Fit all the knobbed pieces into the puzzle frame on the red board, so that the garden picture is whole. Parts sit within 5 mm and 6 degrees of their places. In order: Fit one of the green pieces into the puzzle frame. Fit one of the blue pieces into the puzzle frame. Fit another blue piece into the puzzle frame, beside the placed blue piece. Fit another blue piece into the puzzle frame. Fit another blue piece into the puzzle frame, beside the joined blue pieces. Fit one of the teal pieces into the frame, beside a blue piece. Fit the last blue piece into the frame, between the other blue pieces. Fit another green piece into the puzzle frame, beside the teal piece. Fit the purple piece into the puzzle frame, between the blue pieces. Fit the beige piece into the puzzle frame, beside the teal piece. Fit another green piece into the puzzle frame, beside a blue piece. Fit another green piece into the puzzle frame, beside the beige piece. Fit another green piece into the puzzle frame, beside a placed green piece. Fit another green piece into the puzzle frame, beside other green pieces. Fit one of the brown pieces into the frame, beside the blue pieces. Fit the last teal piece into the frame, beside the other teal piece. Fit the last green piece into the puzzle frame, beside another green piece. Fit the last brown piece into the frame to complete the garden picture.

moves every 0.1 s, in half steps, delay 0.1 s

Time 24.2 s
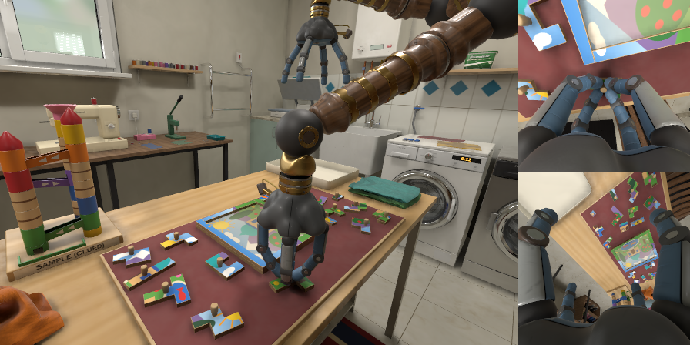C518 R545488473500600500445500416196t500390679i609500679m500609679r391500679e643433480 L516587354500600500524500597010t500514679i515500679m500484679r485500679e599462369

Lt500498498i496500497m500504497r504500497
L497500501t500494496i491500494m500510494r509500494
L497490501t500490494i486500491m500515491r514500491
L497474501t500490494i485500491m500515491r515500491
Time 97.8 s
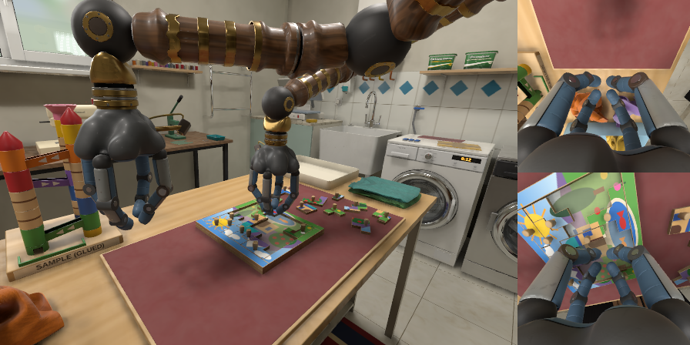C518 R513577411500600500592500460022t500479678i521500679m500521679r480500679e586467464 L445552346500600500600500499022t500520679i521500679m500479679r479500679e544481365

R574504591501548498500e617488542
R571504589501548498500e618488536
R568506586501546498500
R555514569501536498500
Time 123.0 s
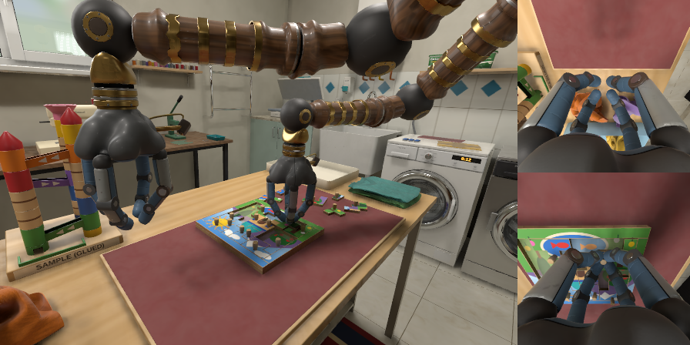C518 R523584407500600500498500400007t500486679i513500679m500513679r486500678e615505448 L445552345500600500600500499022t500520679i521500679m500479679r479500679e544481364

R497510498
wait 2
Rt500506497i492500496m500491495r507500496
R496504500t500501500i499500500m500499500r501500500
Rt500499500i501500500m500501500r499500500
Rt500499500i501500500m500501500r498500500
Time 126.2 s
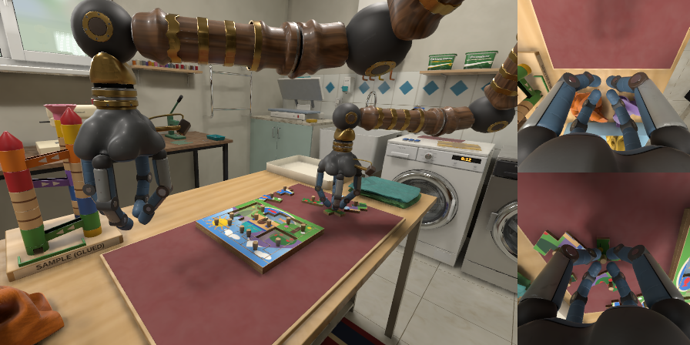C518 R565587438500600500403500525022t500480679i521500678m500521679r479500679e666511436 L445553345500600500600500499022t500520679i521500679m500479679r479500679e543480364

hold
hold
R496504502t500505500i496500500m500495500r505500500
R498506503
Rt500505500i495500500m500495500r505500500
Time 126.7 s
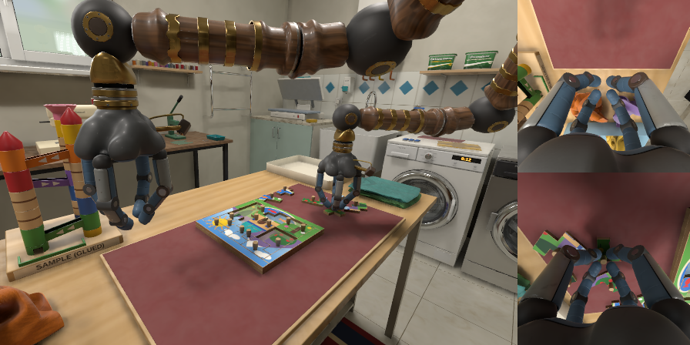C518 R565587438500600500403500525018t500482679i519500679m500519679r481500679e666511436 L445553345500600500600500499022t500520679i521500679m500479679r479500679e543480364

Rt500505500i495500500m500495500r505500500
Rt500505500i495500500m500495500r505500500
Rt500501500i495500500m500499500r506500500
R497500501t500503498i496500498m500496498r504500498
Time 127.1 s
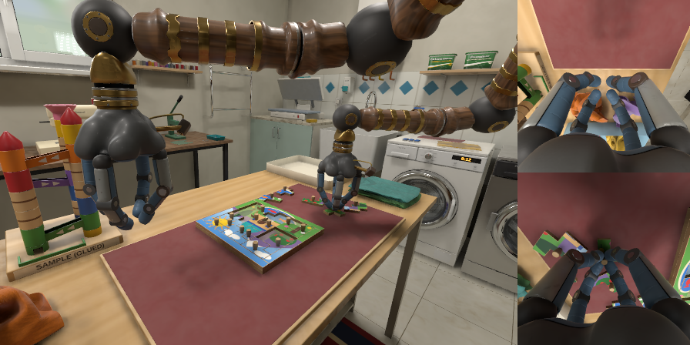C518 R566587439500600500403500525010t500486680i515500680m500515680r486500680e666511436 L445552345500600500600500499022t500520679i521500679m500479679r479500679e543480364

R497496501t500507496i491500494m500490494r509500494
R496480502t500511494i486500491m500484491r514500490
R495464501t500511494i485500491m500484491r515500490
R487456499500494500500t500510494
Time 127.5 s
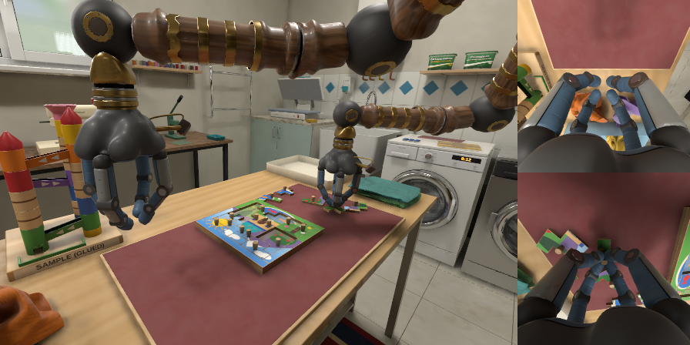C518 R565582439500600500403500525007t500488679i514500679m500514679r487500679e666510437 L445553346500600500600500499022t500520679i521500679m500479679r479500679e543480364

R474456497500484500500
R448468498501464498500
R422482499501444498500e444476549
R405496496498434499500e429482542
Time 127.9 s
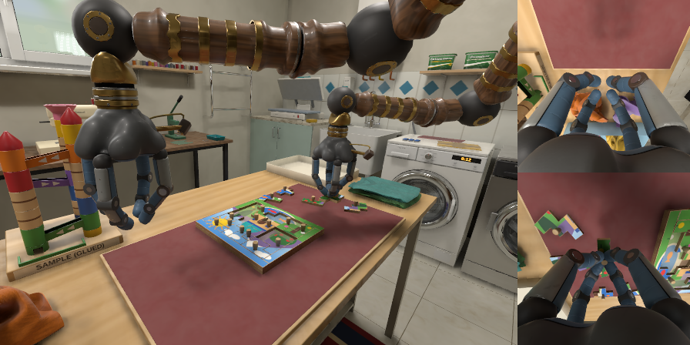C518 R558575438500600501400500504007t500488679i514500679m500514679r487500678e660508443 L445552345500600500600500499022t500520679i521500679m500479679r479500679e543480364

R398502496500428500500e422474543
R396502495502424501500
R395502494499422502500
R389504496499420502500
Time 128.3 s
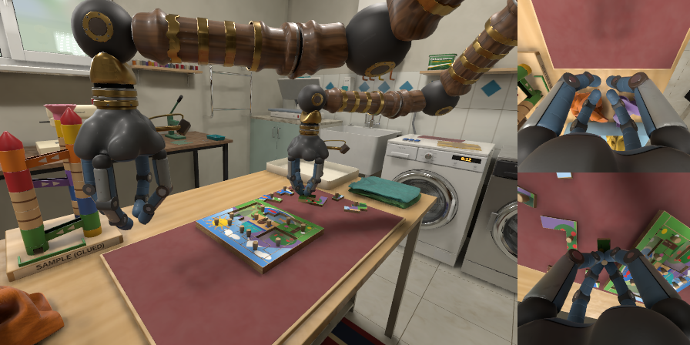C518 R536574437501600500413501450007t500488679i514500679m500514679r487500678e637502453 L445553346500600500600500499022t500520679i521500679m500479679r479500679e543480364

R385504496501418503500
R383504495502416501500
R385504496500416500500
R398508496499428502500
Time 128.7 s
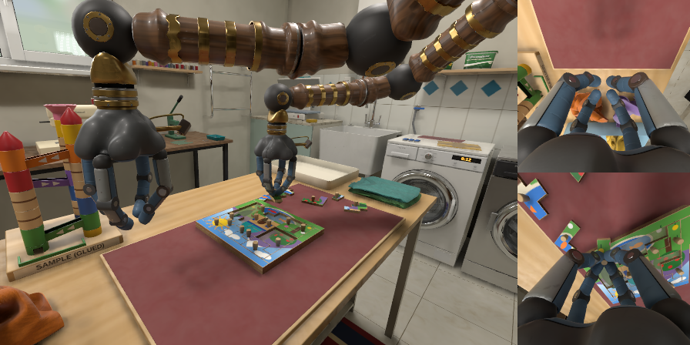C518 R507574435501600500467501405007t500488679i514500679m500514679r487500678e603488459 L445553345500600500600500499022t500520679i521500679m500479679r479500679e544481364

R422514499501444503500e448482493
R449522500501462503500
R476528502501482503500
R491528504501494503500
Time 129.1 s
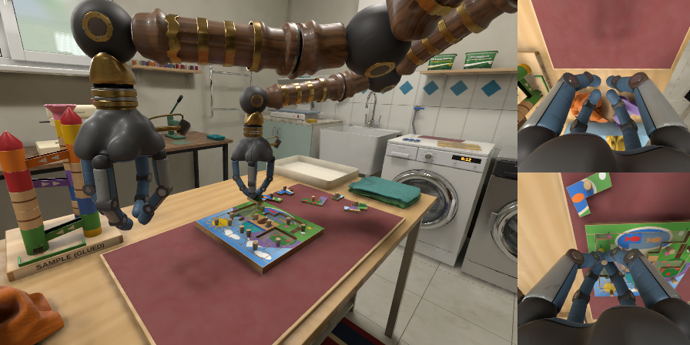C518 R496577435501600500497500400007t500488679i514500679m500514679r487500678e592486456 L445553345500600500600500499022t500520679i521500679m500479679r479500679e544481365

R496526502
R497522501
R497514498
R496508500
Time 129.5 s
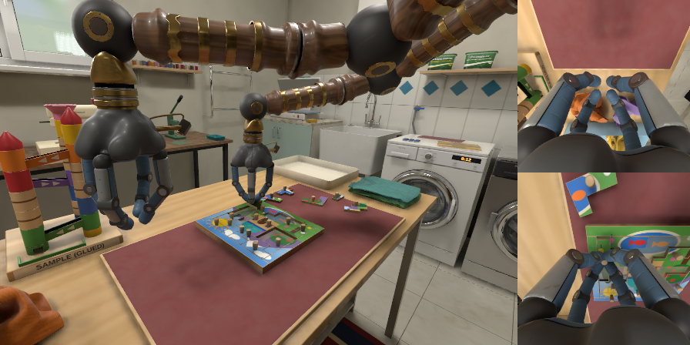C518 R495581435500600500498500400007t500488679i514500679m500514679r487500678e591488455 L445552345500600500600500499022t500520679i521500679m500479679r479500679e544480364

Ri485501491r514499492
hold
hold
hold
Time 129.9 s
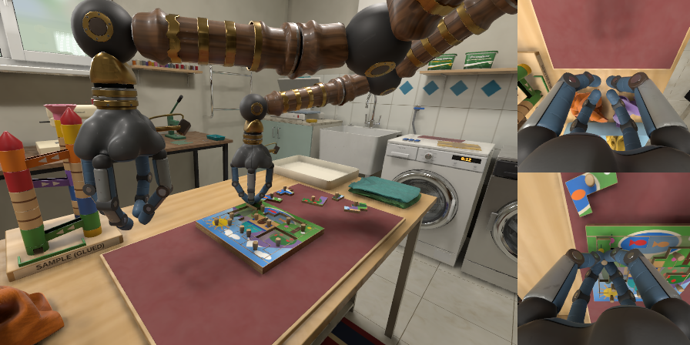C518 R495582435500600500498500400007t500488679i514500679m500514679r487500679e591488455 L445552345500600500600500499022t500520679i521500679m500479679r479500679e544480364

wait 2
R496504502500502500500
R496506502500504500500
hold
R496508500
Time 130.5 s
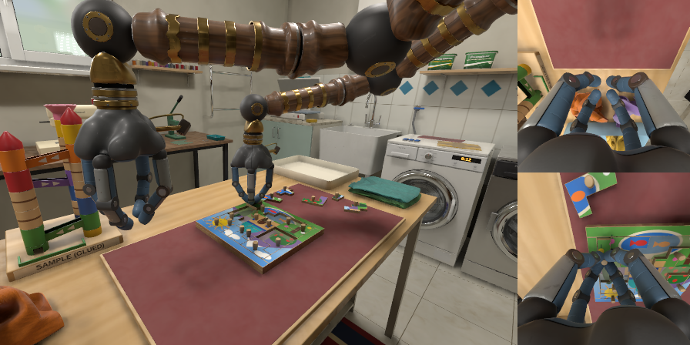C518 R495582435500600500496500400007t500488679i514500679m500514679r487500679e592488455 L445553345500600500600500499022t500520679i521500679m500479679r479500679e544481364

R496510500
R497512501
R496514502
R496514502
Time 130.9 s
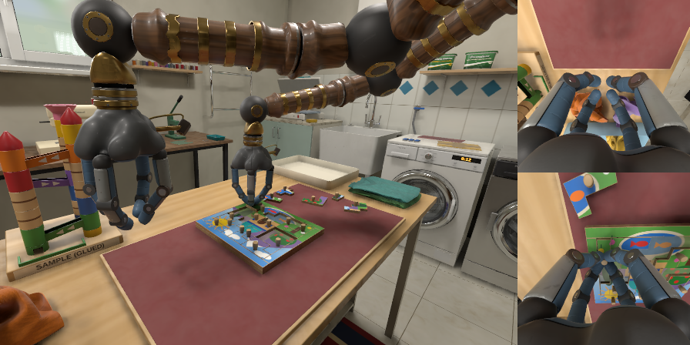C518 R495583435500600500496500400007t500488679i514500679m500514679r487500679e592488454 L445553345500600500600500499022t500520679i521500679m500479679r479500679e544481364

R497512501
R497510501
hold
hold
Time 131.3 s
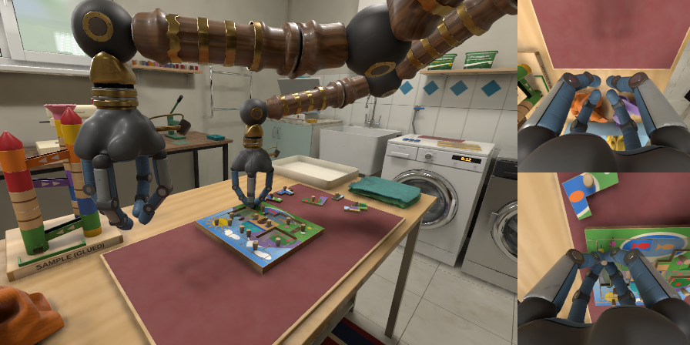C518 R495585436500600500496500400007t500488678i514500678m500514679r487500679e591489454 L445552345500600500600500499022t500520679i521500679m500479679r479500679e544480364

R496504500t500507496i488500493m500487493r511500494
Rt500503499i495500498m500495498r504500498
Rt500499500i501500500m500501500r499500500
Ri501500500m500501500r499500500
Rt500498499i502500499m500502499r498500499
R497502501t500498499i502500499m500502499r498500499
R497496501t500494500i505500500m500505500r495500500
R496488500r495500500
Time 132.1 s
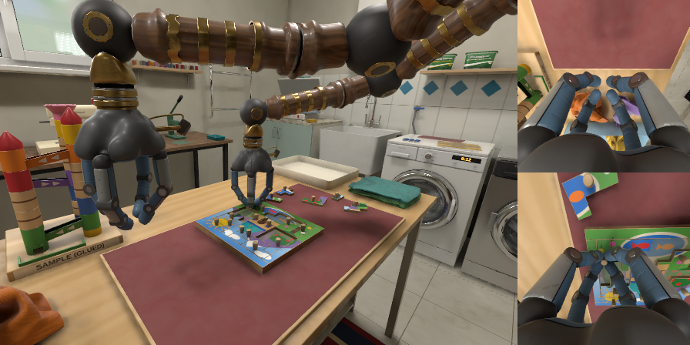C518 R496585436500600500496500400013t500484678i517500678m500517679r484500678e592489454 L445553346500600500600500499022t500520679i521500679m500479679r479500679e544481365

R497480501500498500500
R504474509501496498500m500501500
R518476529501490498500t500499500
R534484550498482499500e556474539
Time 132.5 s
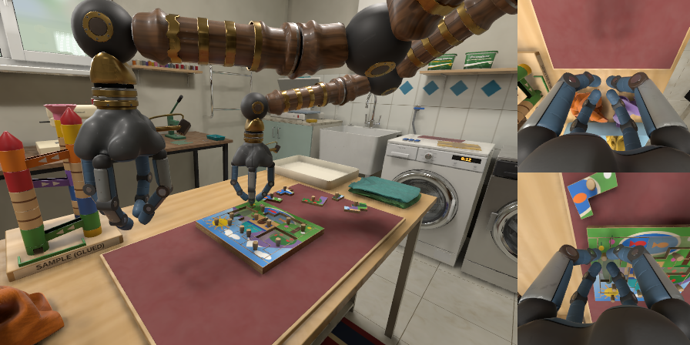C518 R497579437500600501499501400022t500480679i521500679m500521679r480500678e594486457 L445553345500600500600500499022t500520679i521500679m500479679r479500679e544480365

R551494571498472499500
R560502583500468500500
R554512575500472500500
R540520558499478497500
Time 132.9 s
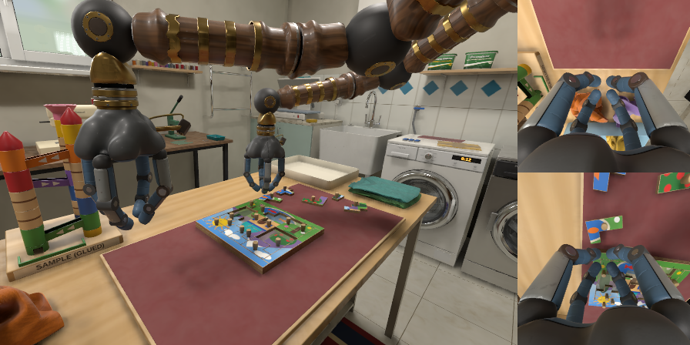C518 R509578453499600501520501402022t500479679i521500679m500521679r480500678e607482464 L445552346500600500600500499022t500520679i521500679m500479679r479500679e544480365

R522530534499486497500
R506536513
R500536504
R496530502e517500503
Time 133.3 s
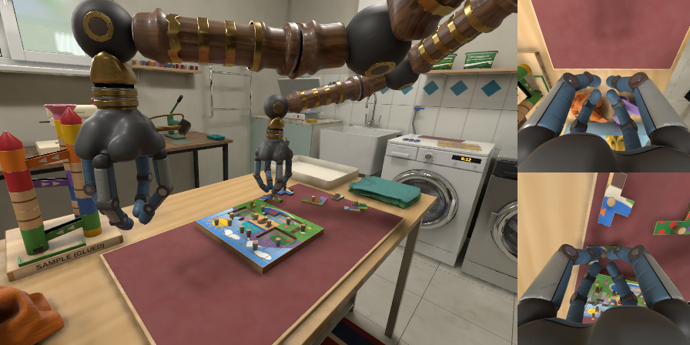C518 R514584459500600500528500404022t500479679i521500679m500521679r480500678e609484463 L445553345500600500600500499022t500520679i521500679m500479679r479500679e544481364

R497520501
R496510500
R496506500
R496504500500498500500
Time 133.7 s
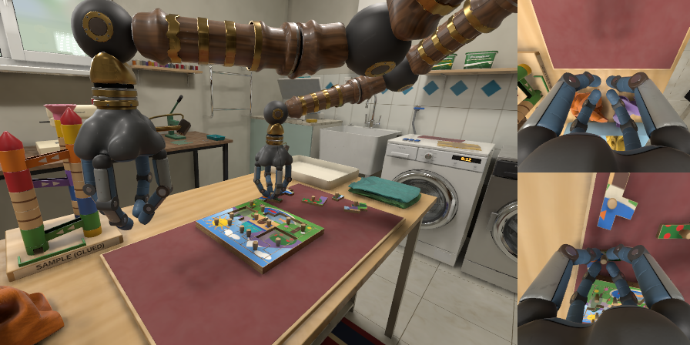C518 R514587460500600500528500404022t500479679i521500679m500521679r480500678e609484463 L445553345500600500600500499022t500520679i521500679m500479679r479500679e544480364

hold
hold
R496506500t500502500i497500500m500497500r502500500
R496508500t500505500i495500500m500495500r504500500
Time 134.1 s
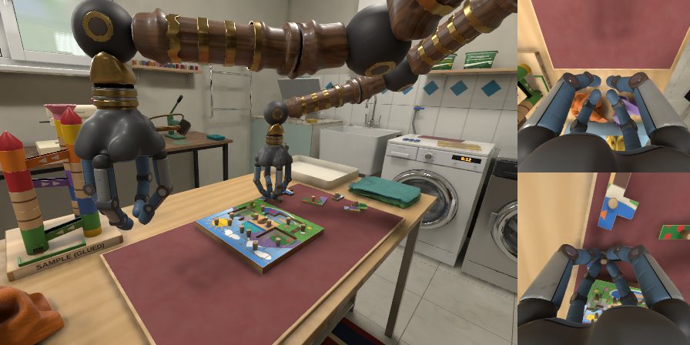C518 R514587459500600500529500404022t500479679i521500679m500521679r480500678e609484463 L445553345500600500600500499022t500520679i521500679m500479679r479500679e544480364

Rm500495500
Rt500505500i495500500m500494500r504500500
Rt500505500i495500500m500494500r504500500
Rt500505500i495500500m500494500r504500500
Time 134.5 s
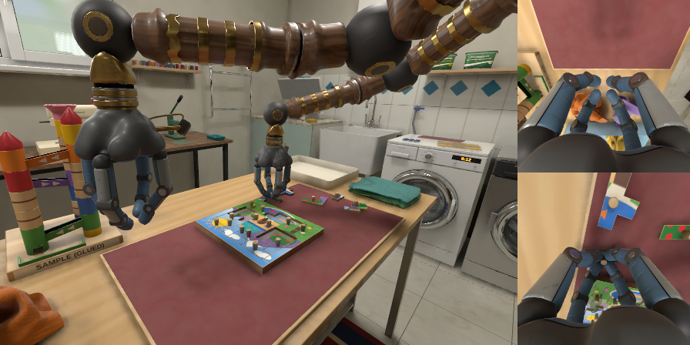C518 R514587459500600500529500404011t500485679i516500679m500515680r484500679e608484463 L445553345500600500600500499022t500520679i521500679m500479679r479500679e544480364

R497500501t500500499i499500499m500499499r505500500
R496496500t500503498i495500497m500494496r503500498
R496480500t500507496i489500494m500488493r508500495
R497464498t500511495i485500492m500484491r512500492
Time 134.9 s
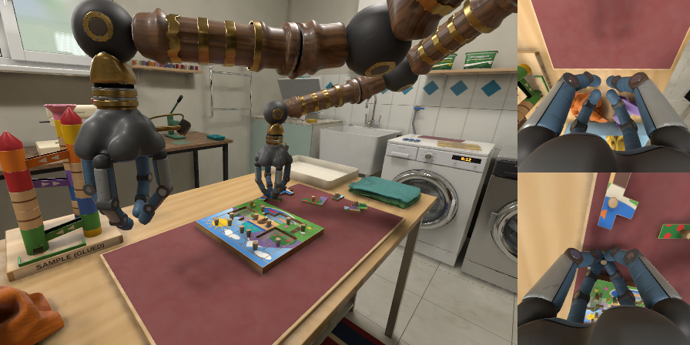C518 R514585459500600500529500404008t500486679i514500679m500514679r486500679e609483463 L445553346500600500600500499022t500520679i521500679m500479679r479500679e544480364

R499456490500502500500t500508496i488500494m500487494r510500495
R503456479500506500500r509500495
R513468450500510500500t500508495m500487493r510500494
R521484420501514498500t500509495i487500492m500485491r512500493
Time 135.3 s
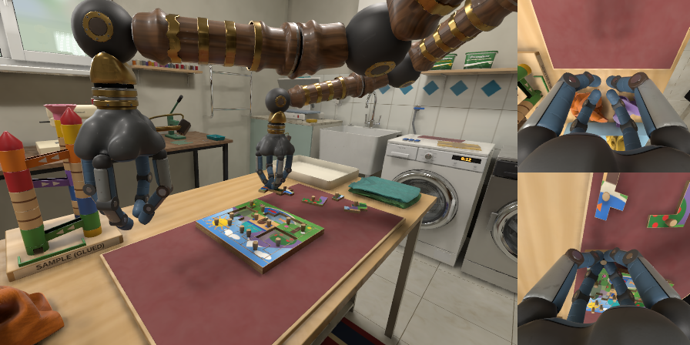C518 R515575453499600500524501403008t500486679i513500679m500513680r486500679e613481465 L445553345500600500600500499022t500520679i521500679m500479679r479500679e544480364

R526498395499518497500t500510494i485500491m500484490r513500492e534518497
R530502381498522499500t500511494m500484490r514500492e531526490
R532504377498524499500
R529506383498522499500
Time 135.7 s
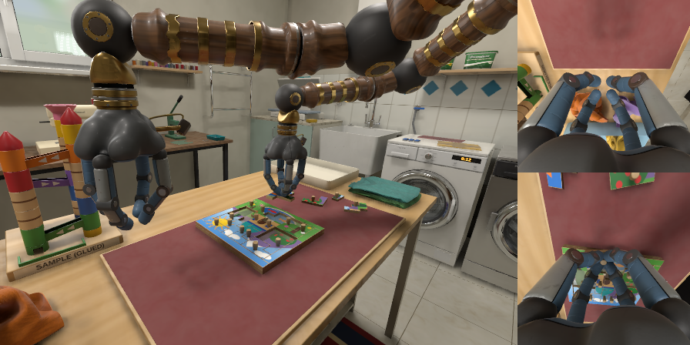C518 R523574428499600501508501400007t500486679i513500679m500513679r486500678e617488462 L445552345500600500600500499022t500520679i521500679m500479679r479500679e544480364

R522512406498516499500
R516518433499512497500
R509526461499508497500
R500528484t500509495i487500493m501486492r511500493
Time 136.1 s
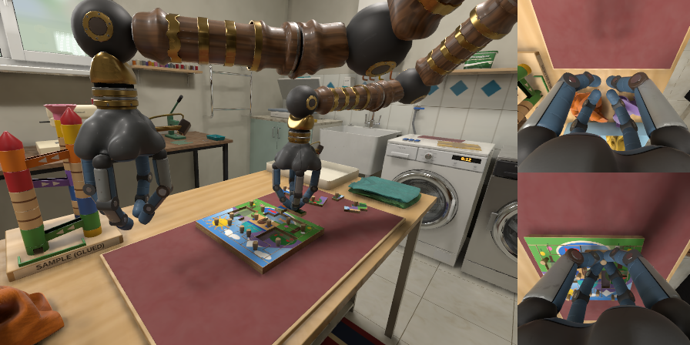C518 R527577412500600501498501400007t500486679i513500679m500513679r486500678e617495458 L445552345500600500600500499022t500520679i521500679m500479679r479500679e544480364

R498526496t500508496i489500494m501488494r509500495
R497522501
R497516501
R497510501
